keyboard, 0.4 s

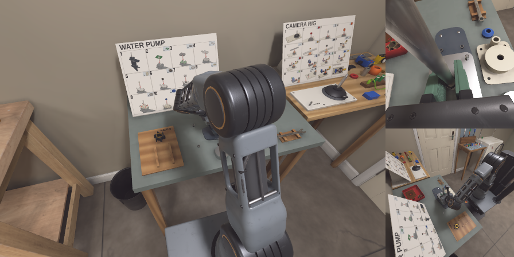R 132 490 509, 84 50 23, 26 0 -97, 17. Base. Head -14 49. Camera 590, 0 75 66, 100 0 0

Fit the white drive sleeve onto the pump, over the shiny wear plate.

> r1 z19
